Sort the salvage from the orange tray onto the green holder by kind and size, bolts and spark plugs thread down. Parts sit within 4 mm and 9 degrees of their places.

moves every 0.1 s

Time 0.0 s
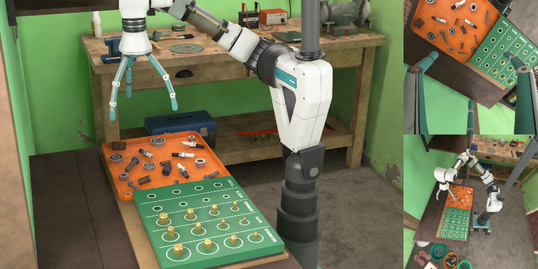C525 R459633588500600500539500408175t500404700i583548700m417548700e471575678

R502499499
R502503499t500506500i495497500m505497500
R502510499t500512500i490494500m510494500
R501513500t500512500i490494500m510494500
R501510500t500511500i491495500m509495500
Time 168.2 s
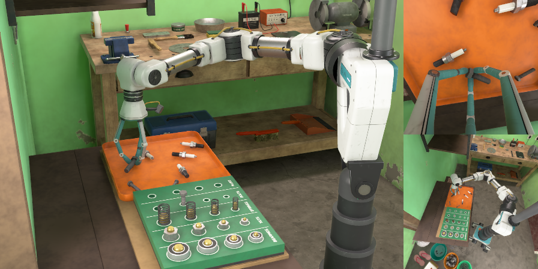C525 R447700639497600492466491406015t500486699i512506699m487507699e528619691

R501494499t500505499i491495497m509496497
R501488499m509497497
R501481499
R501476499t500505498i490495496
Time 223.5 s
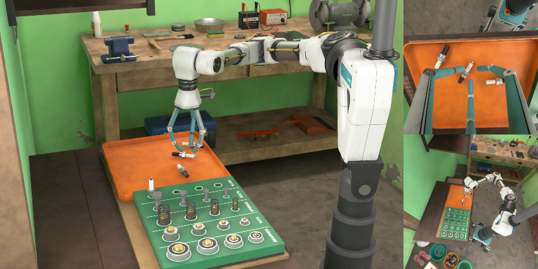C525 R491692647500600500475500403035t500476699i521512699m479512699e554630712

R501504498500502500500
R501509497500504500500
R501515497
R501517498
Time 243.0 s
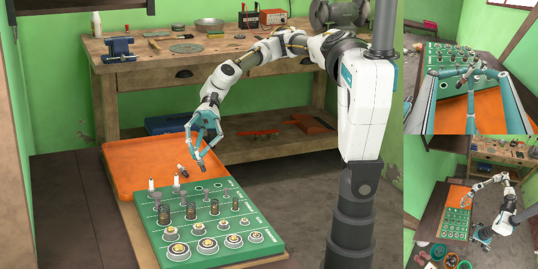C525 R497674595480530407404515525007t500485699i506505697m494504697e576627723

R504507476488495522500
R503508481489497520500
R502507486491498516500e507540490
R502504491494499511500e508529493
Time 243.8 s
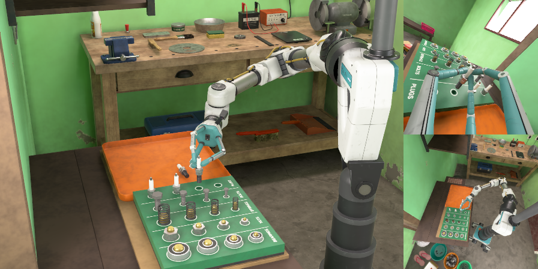C525 R498676588479510403402492520007t500485699i506505697m494504697e576643719

R501508500e505509498
R501515500e508517496
R501518500500500501500e509520495
R501515500e508517495
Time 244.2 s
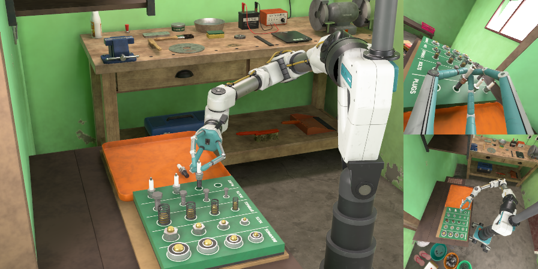C525 R498680588479510403402492520007t500485699i506505697m494504697e578647718

R501512500e507514496
R501511499e506513496
R501512499501500500500e505512496
R500512499e504510496
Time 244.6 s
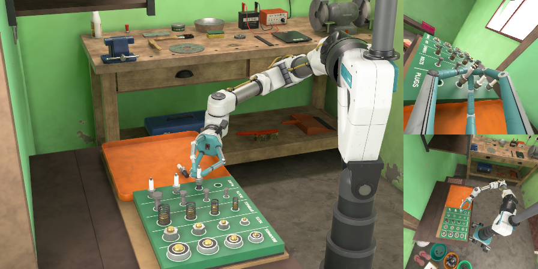C525 R498684588479510403402491520007t500485699i506505697m494504697e579651716

Re502506497
R501504498
hold
hold
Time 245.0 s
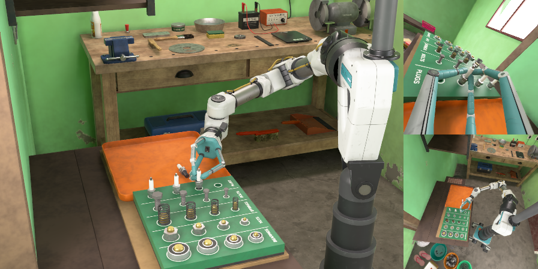C525 R498686588479510403402491520007t500485699i506505697m494504697e580653716

R501499499
hold
hold
Rt499511496i502495499m501494498
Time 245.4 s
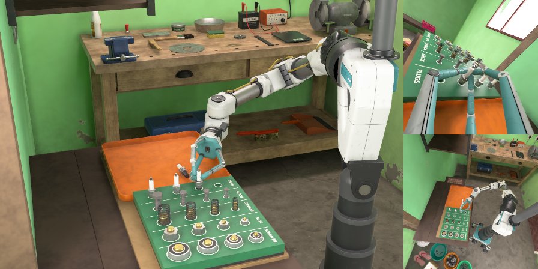C525 R498686588479510403402491520007t500485699i506505697m494504697e580653716

Rt500504499i501498500m500498500
Rt500499500i501500500m499500500
Rt500499500i502501500m499500500
Rt500498500m498501500
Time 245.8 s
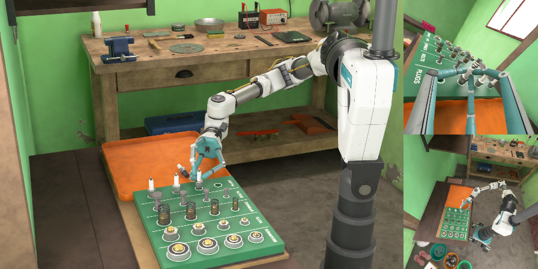C525 R498686588479510403402491520011t500483699i507506697m493505697e580653716

Rt500498500i503501501m497501500
Rt500497500i503501501m497501500
Ri503501500m497501500
Rt500499500i506502501m495503501
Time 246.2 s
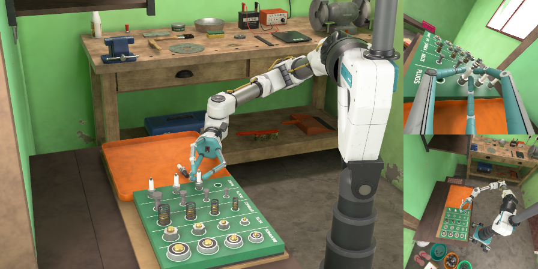C525 R498686588479510403402491520018t500480699i510508697m489507697e580653716

Ri506502501m495503502
Ri506502501m495503502
Ri503501501
hold
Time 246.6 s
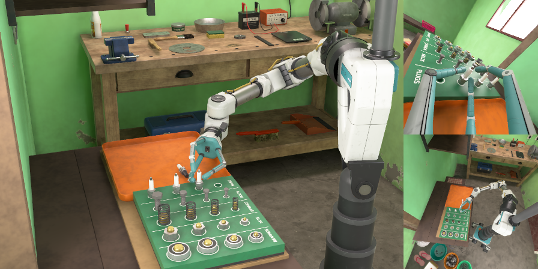C525 R498686588479510403402491520026t500480699i517510699m484510699e580653716

hold
R502496506
R504493512m498501500
R504491512502499503500
R503492508505499507500
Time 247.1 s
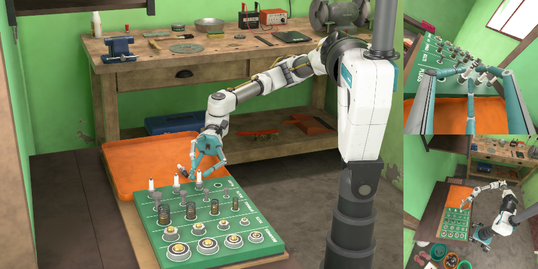C525 R498685591479510403403491520027t500480699i517510699m483510699e581651717

R501493504509498513500
R499492502512497517500t500496500i504502500m497501500
R499492503513496520500
R499492503514495521500
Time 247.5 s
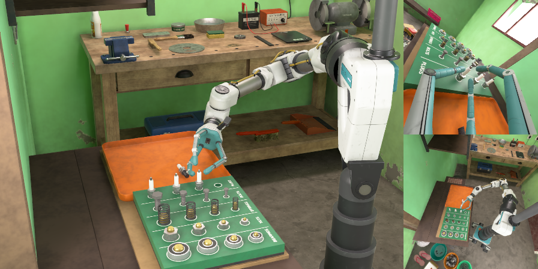C525 R498683593480518404405473515033t500477699i520511699m480511699e581647719

R498492504514495521500
R498492504515494521500
R498493505515494521500
R498493505515493521500
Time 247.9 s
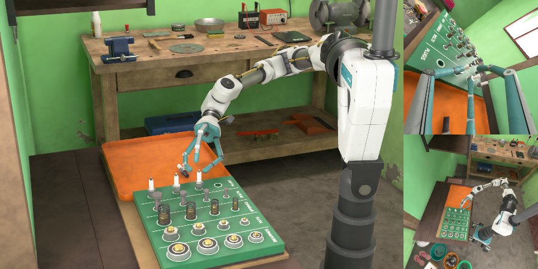C525 R497682595480528406413450503035t500476699i521512699m480512699e580642720

R498494505514492521500e498487504
R498494505514492521500
R498495506514491520500
R498495506514491520500
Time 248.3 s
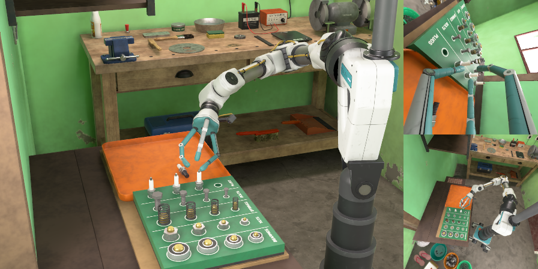C525 R497681597481538410427432487035t500476699i521512699m480512699e579638721

R498496506515490519500
R498497506515489519500
R497496506514489519500
R497497507514488519500
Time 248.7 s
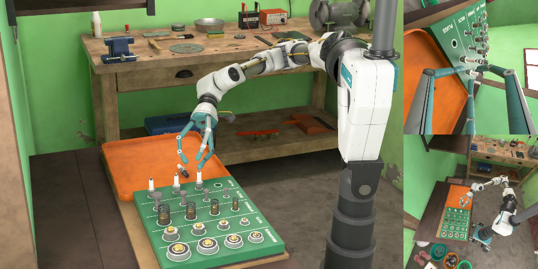C525 R496681600482548414446422468035t500476699i521512699m480512699e578637721

R497497507514488518500
R497497508514487518500
R497498507514486517500
R497497508514486517500
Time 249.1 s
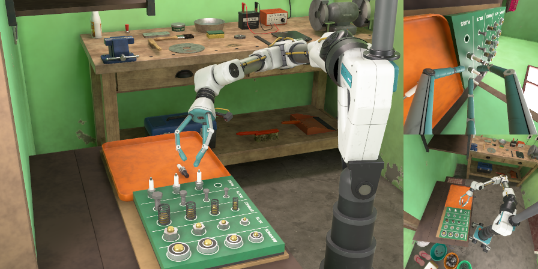C525 R494681603483557420468420450035t500476699i521512699m480512699e576636721

R497498508514485517500
R497498508514485517500
R497499508513484516500
R497499507513484516500
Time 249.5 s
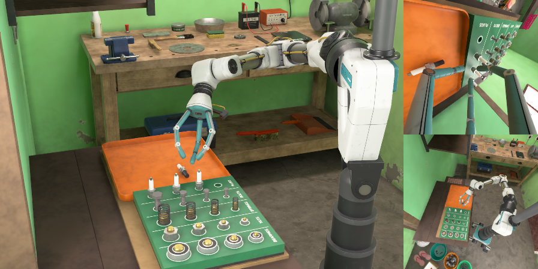C525 R493681607484566426492425434035t500476699i521512699m480512699e573636720

R496500508513483515500
R497500508514483515500
R497500508514483514500
R497500508513482514500
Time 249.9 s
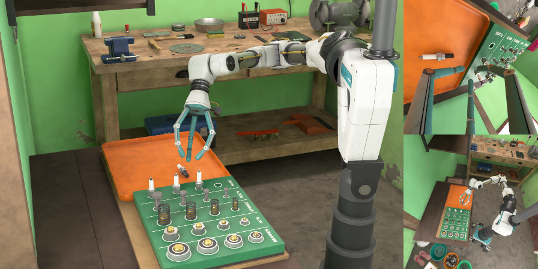C525 R492682610486574434517436425035t500476699i521512699m480512699e570636719

R497500507513482513500
R496500508513481513500
R497501507513481512500
R497501507513480512500
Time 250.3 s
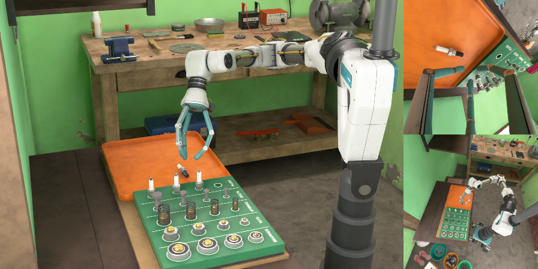C525 R491683614488580442541451423035t500476699i521512699m480512699e566636717

R497501507513480511500e488495496
R497501508512479511500
R497501507512479510500
R497502507512479510500
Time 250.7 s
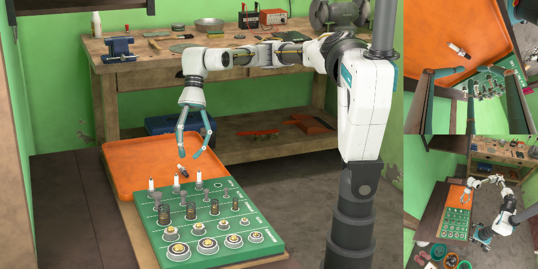C525 R490684617490586451563467430035t500476699i521512699m480512699e562635716

R497502507512479509500
R497502507512479509500
R497502506512478508500
R497503506512478508500
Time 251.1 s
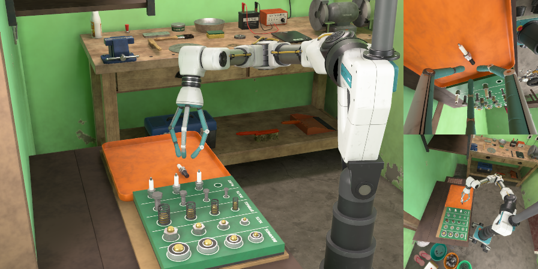C525 R488685620492591460581483444035t500476699i521512699m480512699e558635713

R497503506512477507500
R497503505512477506500
R497503505512477505500
R497504505511477505500
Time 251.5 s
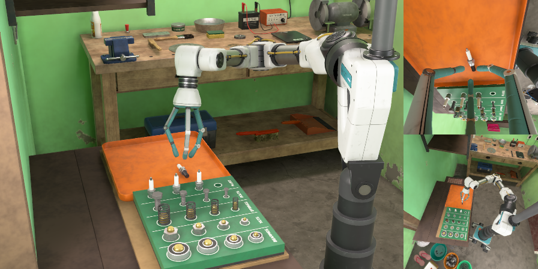C525 R487687623494595470594495465035t500476699i521512699m480512699e553635710

R498503505511477504500
R499504504511477504500
R499504503511476503500
R498504503511476503500
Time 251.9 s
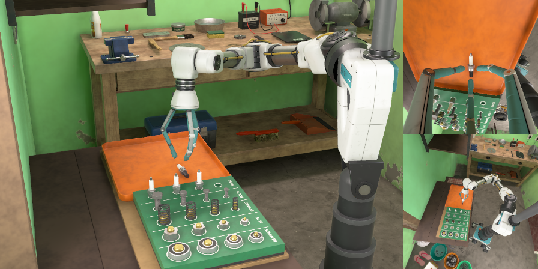C525 R487689625496598480599502490035t500476699i521512699m480512699e548635707

R498504503511476502500
R498504503510476501500
R498504502510476501500
R498504502510476500500
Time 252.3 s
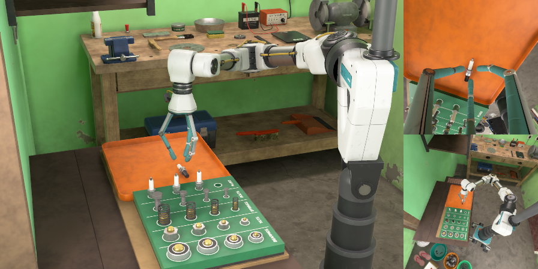C525 R486691627498600491598503517035t500476699i521512699m480512699e544634704

R499504501509479500500
R500504501507483499500
R500502500505489500500
hold
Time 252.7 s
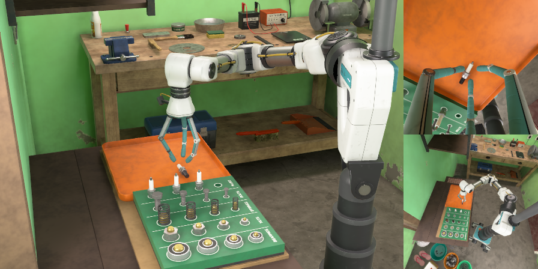C525 R485692628500600499593500537035t500476699i521512699m480512699e540634701

R501499499
hold
hold
R502504499500501500500
R503509499500503500500
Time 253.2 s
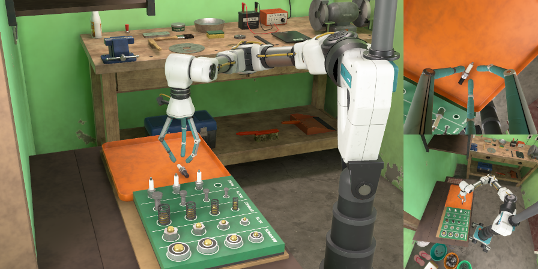C525 R485692629500600500592500539035t500476699i521512699m480512699e540634700

R503515499
R502517499
R501516499
R501512499
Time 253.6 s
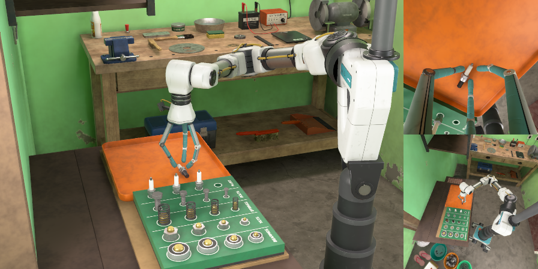C525 R486698629500600500593500537035t500476699i521512699m480512699e541637700

R501507499500500500500
hold
hold
Rt500502500i498499500m501499500
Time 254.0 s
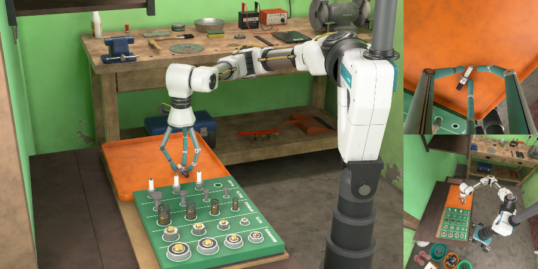C525 R486700629500600500593500537035t500476699i521512699m480512699e541638700

Rt500507500i493496500m506497500
Rt500511500i491495500m509495500
Rt500503499i495497499m505497499
Rt500507497i490494496m511493496
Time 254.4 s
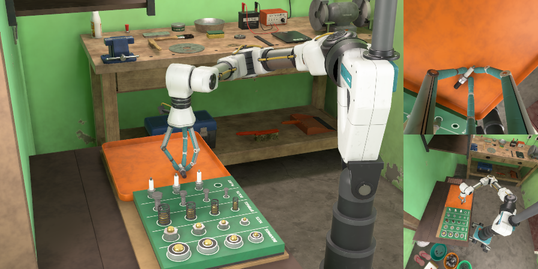C525 R486700629500600500593500537019t500483699i513508699m487508699e541638700

Rt500512495i484490493m516490493
R501498499t500508498i491494496m509495497
R501494499t500510498i494494498m505495498
R501489499t500511497m505494498
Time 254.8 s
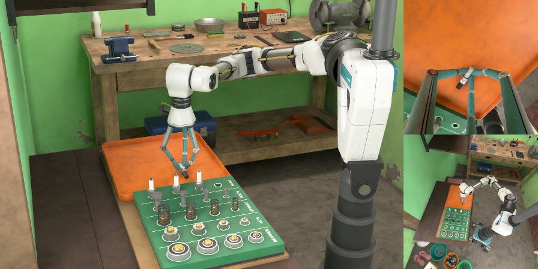C525 R486699629500600500593500537007t500485698i506506696m494505696e541637700

R501482499i495493498m506493498
R501477499t500511496i494492497m507492497
R501480499t500512497
Ri494492497m507491497
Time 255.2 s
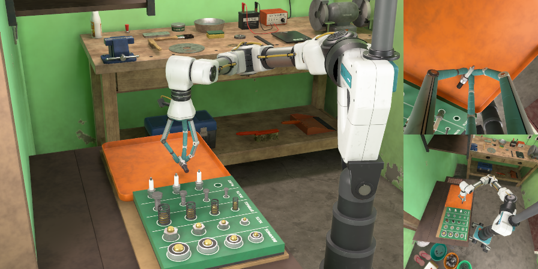C525 R486693629500600500593500537007t500486698i506506697m495505697e541635701

Rt500513496i493491497m507491496
Rm507490496
Rt500514495i493491496
Ri493490496
R501498498499502499500m508489495
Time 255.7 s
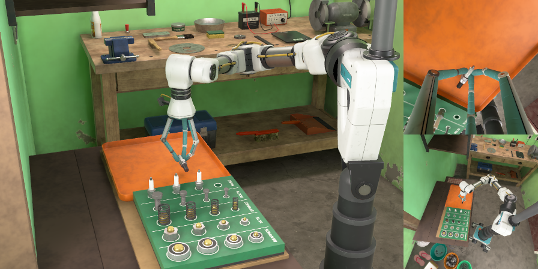C525 R486693629500600500593500537006t500486698i505505697m495505697e540635701

R501497498498505498500t500515495i492489496
R501495497496510496500i492489495
R502493497494516495500t500516494m509488494e503496504
R503491496493520493500
